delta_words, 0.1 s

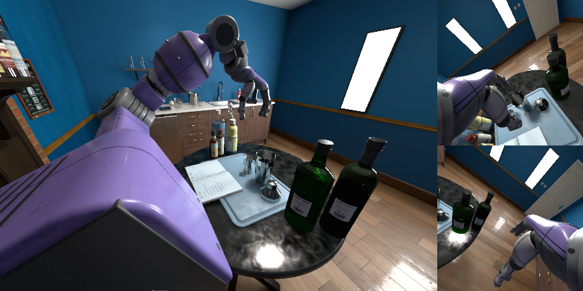R 227 94 71, 0 100 0, 91 0 41, 96, tips 15 -12 123, 21 106 124, 4 106 125, -13 107 122. L 108 110 454, 1 100 0, -89 1 -46, 65, tips 15 -7 124, 24 -88 125, 6 -87 125, -10 -40 66. Camera 455, 0 44 90, 100 0 0

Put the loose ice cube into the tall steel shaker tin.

R right 0 L right 10 down 29 away 46 ccw 3 tipright 1 close 6t500497500i500503500m500502500r500500500
